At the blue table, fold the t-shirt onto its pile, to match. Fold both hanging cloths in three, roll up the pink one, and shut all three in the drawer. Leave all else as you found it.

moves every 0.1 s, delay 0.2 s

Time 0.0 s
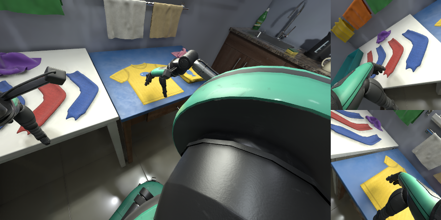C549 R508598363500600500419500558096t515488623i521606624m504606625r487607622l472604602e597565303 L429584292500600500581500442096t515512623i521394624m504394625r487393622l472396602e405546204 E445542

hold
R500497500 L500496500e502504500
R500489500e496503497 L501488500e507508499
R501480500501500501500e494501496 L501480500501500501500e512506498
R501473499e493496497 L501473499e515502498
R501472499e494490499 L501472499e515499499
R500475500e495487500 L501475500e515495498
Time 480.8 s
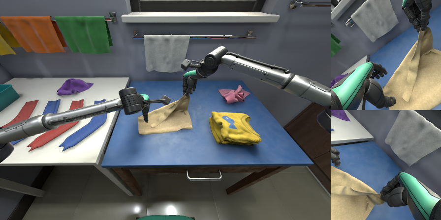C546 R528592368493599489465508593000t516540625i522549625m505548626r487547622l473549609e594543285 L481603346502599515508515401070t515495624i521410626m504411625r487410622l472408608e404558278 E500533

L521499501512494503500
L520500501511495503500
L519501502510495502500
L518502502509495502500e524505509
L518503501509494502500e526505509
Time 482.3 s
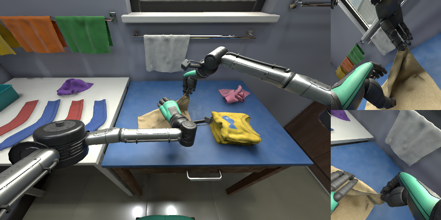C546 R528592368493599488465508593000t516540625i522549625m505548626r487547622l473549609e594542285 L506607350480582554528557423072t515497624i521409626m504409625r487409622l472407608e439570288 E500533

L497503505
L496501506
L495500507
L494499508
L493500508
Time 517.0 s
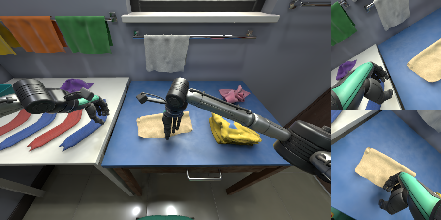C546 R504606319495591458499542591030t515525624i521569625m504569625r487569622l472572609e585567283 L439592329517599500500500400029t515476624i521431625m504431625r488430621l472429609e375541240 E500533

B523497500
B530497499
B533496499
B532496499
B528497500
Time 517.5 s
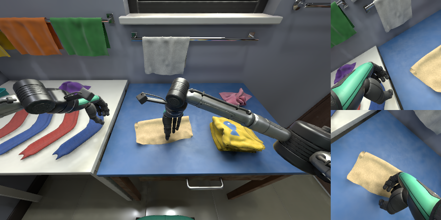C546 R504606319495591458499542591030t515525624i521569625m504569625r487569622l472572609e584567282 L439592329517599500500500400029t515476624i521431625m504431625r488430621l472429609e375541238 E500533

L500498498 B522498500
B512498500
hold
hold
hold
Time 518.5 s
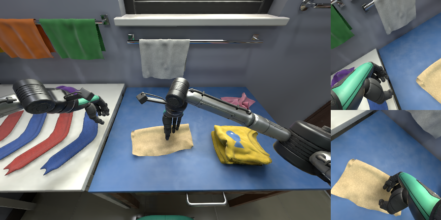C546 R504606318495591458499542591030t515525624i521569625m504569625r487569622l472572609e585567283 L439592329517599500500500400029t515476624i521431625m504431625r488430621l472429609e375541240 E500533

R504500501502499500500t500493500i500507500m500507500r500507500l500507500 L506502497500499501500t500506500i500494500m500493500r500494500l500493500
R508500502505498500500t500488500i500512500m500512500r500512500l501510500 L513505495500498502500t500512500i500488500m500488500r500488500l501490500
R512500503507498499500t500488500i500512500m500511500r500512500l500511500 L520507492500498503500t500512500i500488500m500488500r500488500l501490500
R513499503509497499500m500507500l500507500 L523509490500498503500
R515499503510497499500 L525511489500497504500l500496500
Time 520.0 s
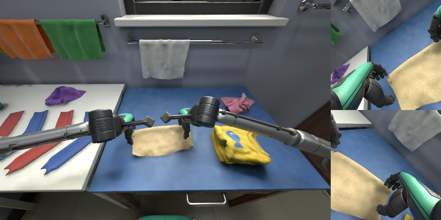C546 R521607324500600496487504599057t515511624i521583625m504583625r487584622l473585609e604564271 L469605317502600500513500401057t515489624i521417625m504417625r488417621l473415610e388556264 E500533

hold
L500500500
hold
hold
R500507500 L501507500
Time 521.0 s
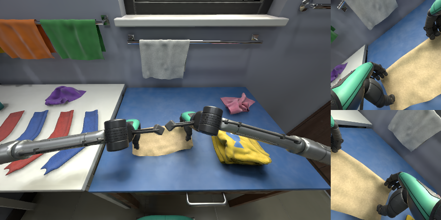C546 R523611325500600500486500599057t515511624i521583625m504583625r487584622l473585609e607566268 L472611316500600500514500401057t515489624i521417625m504417625r488417621l473415610e393561267 E500533

R500506500 L500506500
R500506500 L500505500
Re501498501 L500504500
R500503500i500500501
R500502500 L500501500
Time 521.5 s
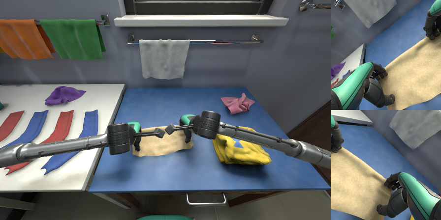C546 R523616325500600500486500599057t515511624i521583625m504583625r487584622l473585609e607567267 L473616316500600500514500401057t515489624i521417625m504417625r488417621l473415610e394563267 E500533

L500501500
hold
Ri500502500 Lm499499501
hold
R501501503 L500501503
R503501508i501502500 L502501508
R504501513 L503501515
R505502517i500503500 L505501519e507498509
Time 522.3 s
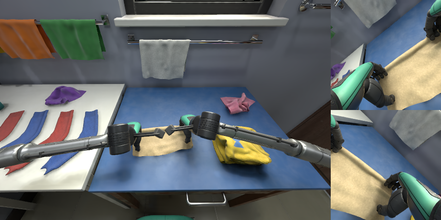C546 R523616325500600501486499599057t515511624i521582626m504583625r487584622l473585609e607566267 L473616317500600501514501401057t515489624i521417625m504417625r488417621l473415610e394563267 E500533

R505502520m500500501 L505501521e508498510
R506501520 L505501522e508499510
R506501519499501500500 L505501521m501498500
R506502517 L504501518
R504502512 L503501513
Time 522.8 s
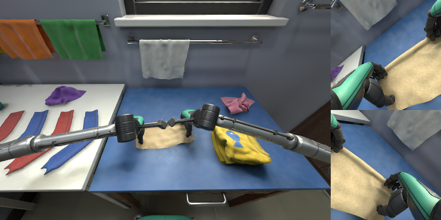C546 R525616333500600501485499599057t515511624i521583626m504583626r487584622l473585609e606566269 L475616326500600500514500401057t515490624i521417625m503418625r488417621l473415610e398562272 E500533

Lm500497501
R501502502
Rm499501500 L500501501
Ri500502499
R501502502 L501501502
R504502508 L504501509500501499500
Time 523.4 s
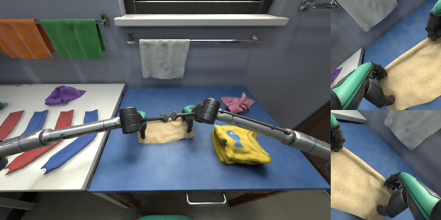C546 R527615338500600500486499599057t515511624i521583626m504583626r487584622l473585609e605565270 L476615331500600500514501401057t515490624i521417625m504417625r488417621l473415610e400563274 E500533

R508501516500501501500m500501500 L507501518
R511501521499502502500i500502501 L510501523500502499500
R513501522 L512501524500502498500
R513501521499501501500 L512501523
R513501520500502501500 L512501522500501498500t500499500e514498511
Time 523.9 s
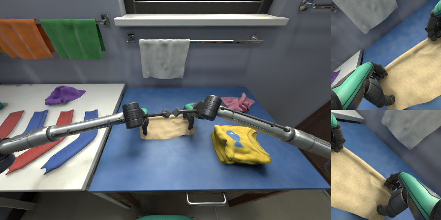C546 R529616342499600501487499599058t515511624i521583625m504583625r487584622l473585609e605565270 L478615335501600501513501401057t515490624i521417625m504417625r488417621l473415610e403563276 E500533

R514502519i501501500 L513501521
R515502518500502501500 L513501521500502499500
R515501517e500495502 L514501519m500498500
R515501516i500501500m499500500e500495503 L514501519
R516502516500502500500e500496502 L515501518500501499500
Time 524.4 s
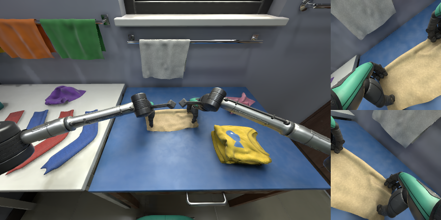C546 R536615353497600500489499599058t515511624i521583625m504583625r487584622l473585609e604564271 L485615347503600501511500401057t515489624i521417625m504417625r488417621l473415610e410563281 E500533

R516502515 L515501517500502499500
R517501515499502500500i500501500 L516501517500502500500t500501500
R517501514i500500501 L517501517500502500500m500499501
R518501514500502500500i500500501 L518501517
R518502513i499500500 L518501516500501500500
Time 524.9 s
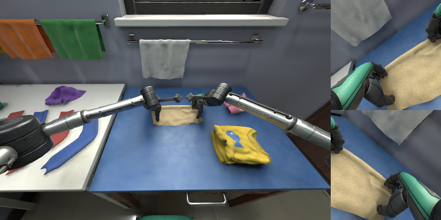C546 R543616360496600501491499600058t515511624i521583625m504583625r487584622l473585609e605562272 L491616355504600500508500400057t515489624i521417625m504416625r488417621l473415610e420563286 E500533

R519502513500502500500i500501499m501500500 L518501515500502500500t500499500
R520501513i500501499 L519501515
R520501512499502500500 L519501515
R520501511m500500501 L520501515500502500500m501498501
R520501511500502500500 L521501514
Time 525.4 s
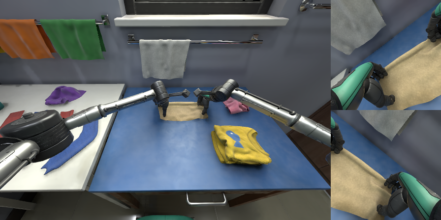C546 R552616367496600501494499600057t515511624i521583625m504583625r487584622l473585609e605562272 L501616364503600500505500400057t515490624i521417625m504417625r488417621l473415610e431562290 E500533

R522501511500502499500 L522501513500502499500
R522502510500502499500 L522501512
R522502509500502500500 L522501512500502500500
R523502509m499501500 L523501512500502500500
R523502508499502500500 L522501511m500499500
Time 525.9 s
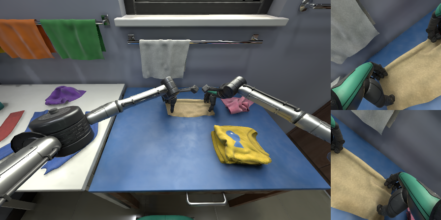C546 R563615372497600500497499600057t515511624i521583625m504582625r487584622l473585609e605561272 L511616371503600500503500400057t515489624i521417625m504417626r488417621l473415610e444561292 E500533

R515502505i499501501 L515501507
Le506496501
Re501497501
L500501500500501500500
hold
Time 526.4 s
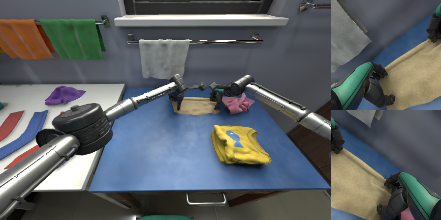C546 R571615375496600501499499600057t515511624i521583626m504583625r487584622l473585609e605560272 L519616375503600500501500400057t515489624i521417625m504417625r488417621l473415610e455559292 E500533

L500501500
Ri501501499 Lm500500501
hold
R500500500 L500499500
R500495500 L500495500m499500500
R500491500 L500491501
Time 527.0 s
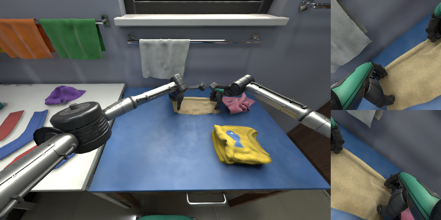C546 R571615375497600501500499600057t515511624i521583625m504583625r487584622l473585609e606559272 L519615375503600500500500400057t515489624i521417625m504417626r488417621l473415610e455558292 E500533

R499489500 L500489501
R499489499i500499500 L500488500
R500489499 L500489499m501500500
R500489500 L498490500500499499500
R498490500500501502500 L496490500
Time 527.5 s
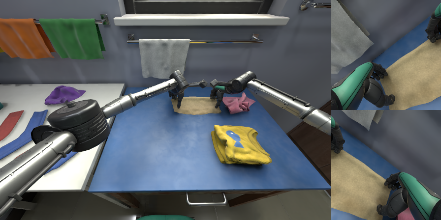C546 R571611375497600500500500600058t515511624i521584625m504583625r487584622l473585609e606558272 L519612375503600500500500400057t515489624i521417625m503417626r488417621l473415610e454557293 E500533

R496490500500502503500 L493489500500498497500
R494489500499503505500 L489489500499497495500
R492488501499504507500 L484490500499496492500
R490489501499505509500 L480490500499495491500
R489490501499507511500 L477490500499493489500
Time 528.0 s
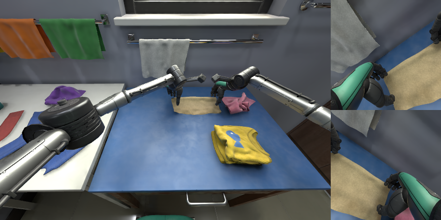C546 R569606375493600500502500600058t515511624i521583625m504583625r487584622l473585609e607557272 L517606375507600500503500400057t515489624i521417625m504417626r488417621l473415610e449556293 E500533

R487490500499508512500 L474489501499493488500
R486489500499508513500 L473490501499492487500e467504494
R485490500500508513500 L472491500499491486500e466504492
R485491501500509514500 L471491500500491486500
R485492501500510515500 L471491501501491486500
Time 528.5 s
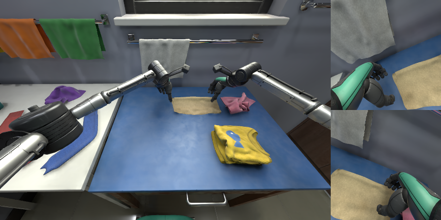C546 R564601375476597500512503599058t515511624i521583625m504583625r487584622l473585609e606557272 L507601375524597501513497401057t515489624i521417625m504417626r488417621l473415610e434559291 E500533

R485491501501510515500 L472492501501490485500
R485492500502510515500 L473493500501490485500
R485494500502510514500 L475494500501490485500
R486494501502510514500e502504496 L478495501502491486500
R486495501502509513500 L480496501502491487500
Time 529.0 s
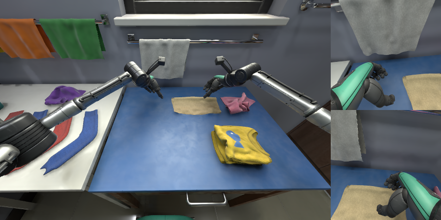C546 R555597376453588506527507596058t515511624i521583625m504583625r487584622l473585609e607560271 L494596376547588508528493404057t515489624i521417625m504417626r488417621l473415610e418563285 E500533

R487496502502509513500 L482496502503491488500
R487497503503509513500 L483497503503490488500
R487496505503510512500 L484497505503490488500
R487496506503510512500 L484497506503490487500
R486496508504510512500 L485497508504490487500e492506490
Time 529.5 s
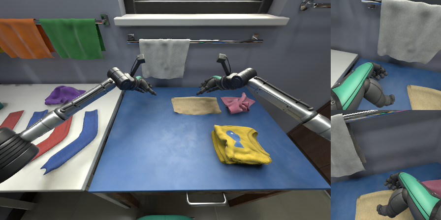C546 R546593378434573521542512590057t515511624i521583625m504583625r487584622l473585609e607563269 L483593377565573522543488410057t515489624i521417625m504417626r488417621l473415610e409567278 E500533

R486498509505511513500 L485498509505490488500
R486498510505511513500 L486498511505489488500
R486499511505511513500 L487499512505489487500
R486498513505511512500 L488498513506489487500
R486499514506512512500 L488499513506488488500
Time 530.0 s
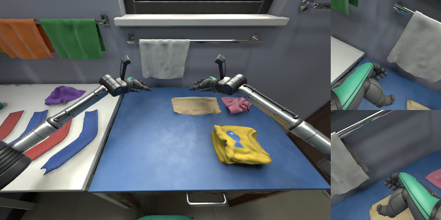C546 R539591383426555538554517582057t515511624i521583625m504583625r487584622l473585609e603569269 L475592382574555539555484418057t515489624i521417625m504417626r488417621l473415610e406571273 E500533

R485499514506513512500 L489499514506487488500
R485501514507513512500 L489500515507487488500
R485501515507513512500e468522502 L490500515508487488500
R488502511506511510500e474517501 L492501512506490490500
R493500506e485509501
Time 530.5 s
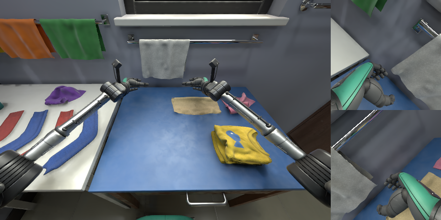C546 R532590390426534558566522572057t515511624i521583625m504583625r487584622l473585609e591579271 L469590390573534559567478429057t515489624i521417625m504417626r488417621l473415610e410579270 E500533

R499500501 L499499501501498498500
hold
hold
R500500506t500503500i500497500m500497500r500497500l500498500 L500501507t500497500i500503500m500503500r500503500l500501500
R500500513t500505500i500495500m500495500r500495500l500496500 L500502514t500495500i500505500m500505500r500505500l500504500
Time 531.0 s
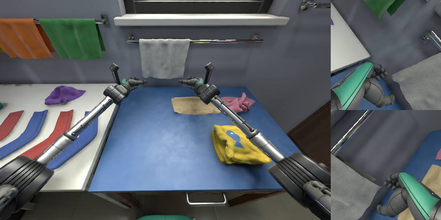C546 R529590394429524566571524567057t515511624i521583625m504583625r487584622l473585609e585584271 L467590393570524567571475434057t515489624i521417625m504417626r488417621l473415610e414583269 E500533

R500500516t500505500i500495500m500495500r500495500 L500502518t500495500i500505500m500506500r500505500
R500501514t500504500i500495500m500495500r500495500l500496500 L500501517t500496500i500505500m500505500r500505500l500503500
R500500512t500501500i500500501m500499500l500496500 L501501515i500502500m500501500l500504500
R500500511t500510499i500495500m501497499 L500500513t501486498i500507499m500504499e507492510
R500499511t500501500i500498500m500498500l500499500 L500501511t500499500i500501500m500501500e506492509
